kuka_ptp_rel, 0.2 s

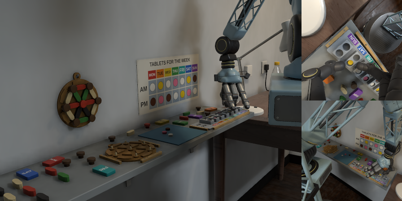R joints 83 41 32 118 -34 38 -146, 347 -450 32, -6 11 -99, -46 88 12, 28, tips 0 -29 158, 30 124 158, 0 22 160, -30 121 160. Torso joints 489. Camera 169 947 340, 37 -91 -19, -93 -37 -4

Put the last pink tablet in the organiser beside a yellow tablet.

PTP_REL {A1 -0.27, A2 -1.44, A3 0.51, A4 0.83, A5 1.47, A6 0.23, A7 1.73}
GRIP(24.8)
SET_thumb({thumb_x 0.0, thumb_y 2.8, thumb_z -0.1})
SET_ring({ring_x 0.0, ring_y 2.1, ring_z -2.0})
